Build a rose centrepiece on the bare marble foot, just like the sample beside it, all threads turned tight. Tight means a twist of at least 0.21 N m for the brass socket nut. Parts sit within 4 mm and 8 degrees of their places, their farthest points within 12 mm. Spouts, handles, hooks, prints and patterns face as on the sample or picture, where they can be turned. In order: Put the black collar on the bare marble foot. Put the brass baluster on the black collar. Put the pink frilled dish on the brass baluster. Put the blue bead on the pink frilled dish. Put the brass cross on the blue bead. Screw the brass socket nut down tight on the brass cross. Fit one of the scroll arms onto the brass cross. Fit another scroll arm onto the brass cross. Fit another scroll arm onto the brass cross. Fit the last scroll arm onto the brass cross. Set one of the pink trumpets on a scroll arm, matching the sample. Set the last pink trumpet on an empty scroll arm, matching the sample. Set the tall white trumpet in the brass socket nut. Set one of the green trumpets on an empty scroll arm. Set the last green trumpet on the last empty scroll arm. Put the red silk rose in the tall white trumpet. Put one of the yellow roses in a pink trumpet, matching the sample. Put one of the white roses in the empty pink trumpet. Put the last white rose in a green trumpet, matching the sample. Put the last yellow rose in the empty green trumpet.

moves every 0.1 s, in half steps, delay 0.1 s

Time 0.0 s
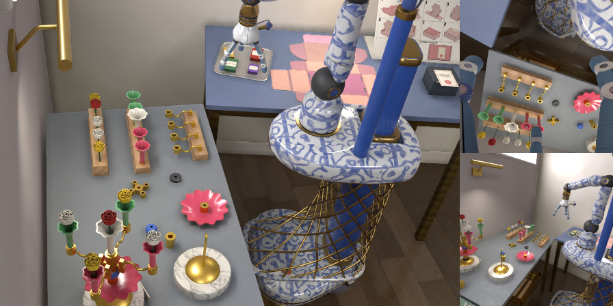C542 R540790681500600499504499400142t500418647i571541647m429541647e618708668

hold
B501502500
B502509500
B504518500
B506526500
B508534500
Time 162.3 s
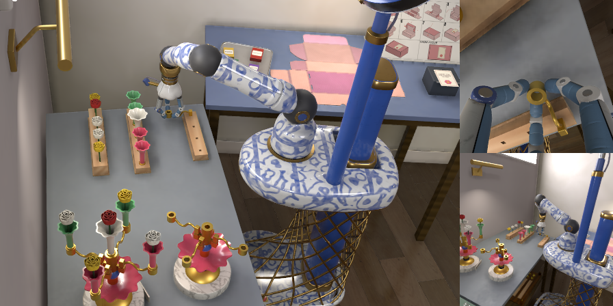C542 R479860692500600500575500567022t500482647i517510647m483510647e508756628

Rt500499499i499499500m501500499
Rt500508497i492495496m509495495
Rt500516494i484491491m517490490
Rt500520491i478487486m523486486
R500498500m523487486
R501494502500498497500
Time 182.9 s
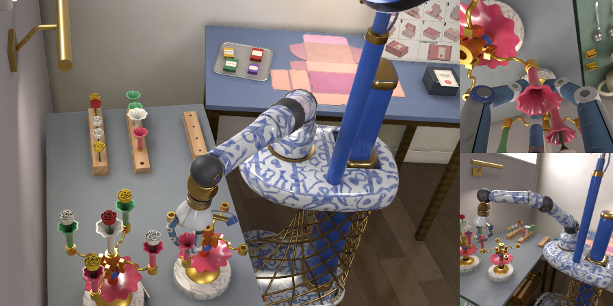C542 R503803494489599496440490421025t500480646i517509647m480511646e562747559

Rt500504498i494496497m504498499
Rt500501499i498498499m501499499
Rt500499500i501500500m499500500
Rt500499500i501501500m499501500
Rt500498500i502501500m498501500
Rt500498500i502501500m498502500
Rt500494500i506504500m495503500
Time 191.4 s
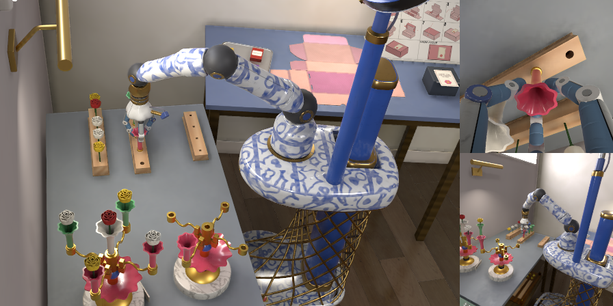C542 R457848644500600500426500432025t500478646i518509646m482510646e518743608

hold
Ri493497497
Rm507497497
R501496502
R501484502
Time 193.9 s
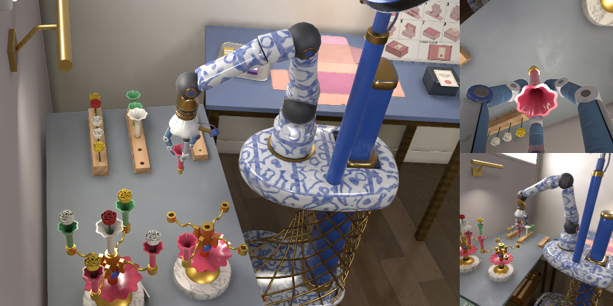C542 R499807576496600500426497433024t500479645i516510646m482510646e573713599

R554466412
R555466414e529500494
R552468413500500500500
R552468413
R552466413498500501500m508499497
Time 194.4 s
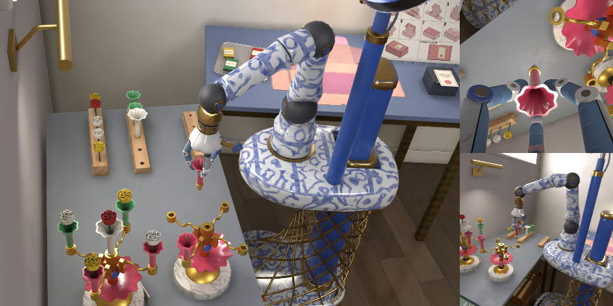C542 R513799555495600500426496433024t500479645i516510646m482510646e581713597

R552468413
R552468413498500501500
R554470412e524518461
R555474411498498501500m507499498
R554480412
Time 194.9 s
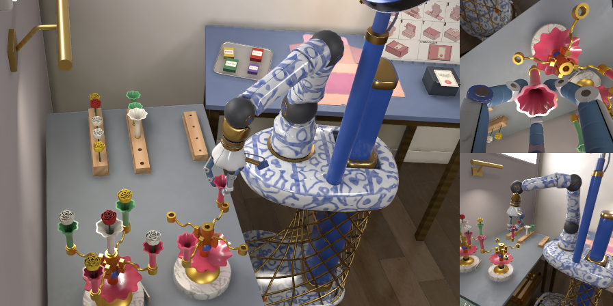C542 R529790528493600500427494432024t500479645i517509646m483510646e588717588

R551484415498500501500
R544494425m508498497
R539506438i492498497
R528520453
R520528468m507499498
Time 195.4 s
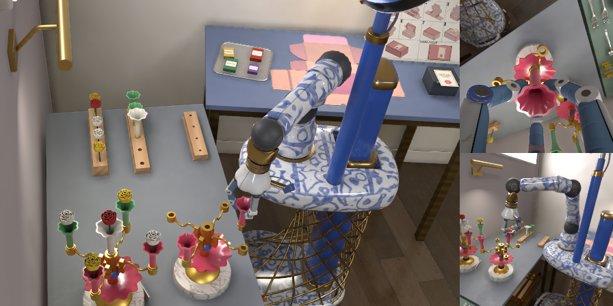C542 R540789510492600500427494432024t500479645i517510646m483510646e591724577

R511530482e511514482
R505528493
R502516499m508499497
hold
hold
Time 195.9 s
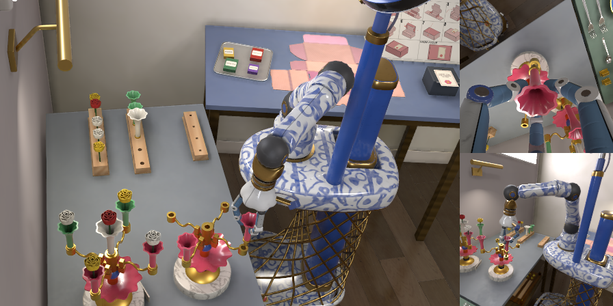C542 R542796506492600499427494432024t500479645i517510646m483510646e592726575

Rm507499497
R498500501
R498504501500500506500
R500510500
R502512499501500504500
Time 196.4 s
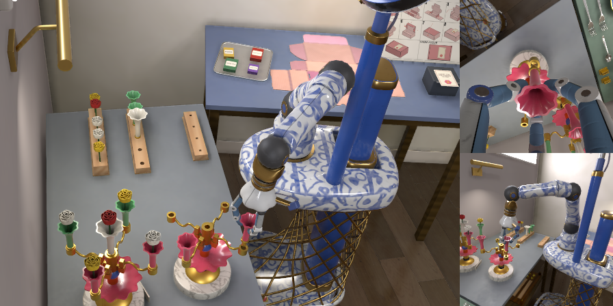C542 R542797507490599499427492432024t500479645i517510646m483510646e593726575

R498514501500500503500
R498518501
R498520501
R498522501
R498520501
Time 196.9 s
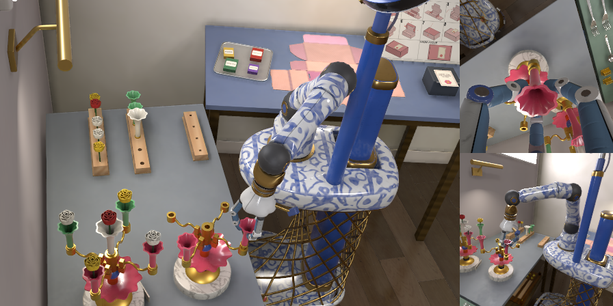C542 R542802507488599499427491432024t500479645i517510646m483510646e594727574

R498510501
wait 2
R501500502i494498498m505499499
Ri498499499m502500499
Rt500499500i501500500m499500500
Rt500498500i501501500m499501500
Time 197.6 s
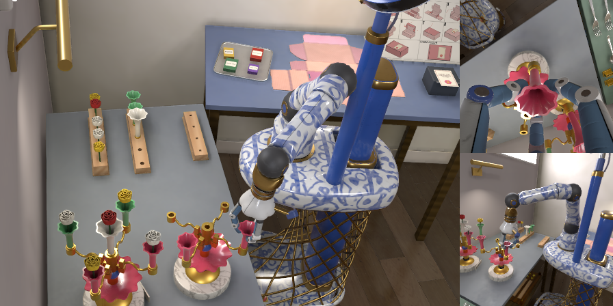C542 R542804507488599499427491433026t500479645i518510646m482511646e594727574

Rt500497500i501501500m498501500
Rt500497500i502502500m498502500
Rt500494500i506504500m494504500
Rt500488501i511507500m490506500
Rt500487501i513507500m488507500
hold
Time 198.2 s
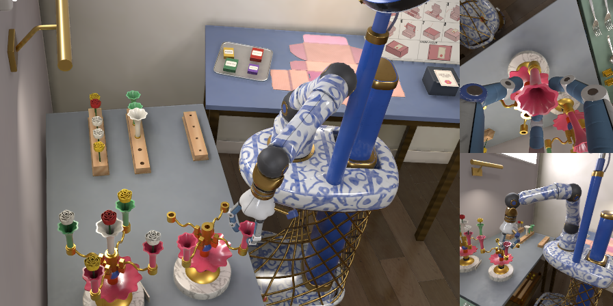C542 R542804507488599499427491433048t500467646i527516646m473516646e594727574

Rm494503500
Rt500498500
hold
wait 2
R500484500
R500468500t500497500i503502500m497501500
